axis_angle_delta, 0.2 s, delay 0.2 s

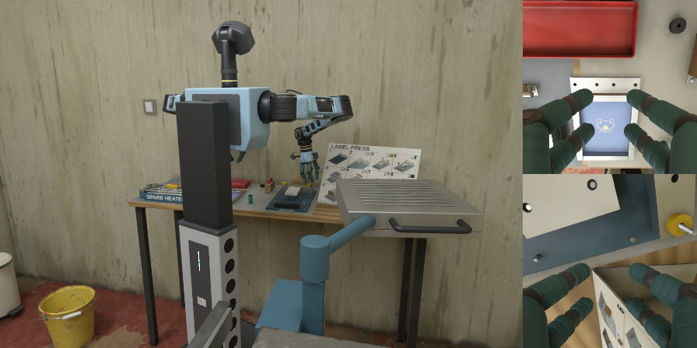R 476 -131 969, 4 -18 -98, 100 7 3, 34, tips 19 -25 131, 19 25 131, -19 24 131, -19 -24 131. L 399 279 1031, 0 0 -100, 34 -94 0, 29, tips 19 22 131, 19 -23 131, -19 -23 131, -19 22 131. Base. Camera -1045 -942 1426, 78 57 -25, 58 -81 -2

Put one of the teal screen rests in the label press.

right position: -11.3 -4.1 0.1; rotation: 0.09 0.05 -1.00 21.9; thumb: 0.0 0.0 0.0; index: 0.0 0.0 0.0; middle: 0.0 0.1 0.0; ring: 0.0 0.0 -0.1
left position: 0.0 0.0 0.0; gripper: 2.9; thumb: 0.0 0.0 0.0; index: 0.0 0.0 0.0; middle: 0.0 0.1 0.0; ring: 0.0 0.0 0.0
base: 0.0 0.0 0.0
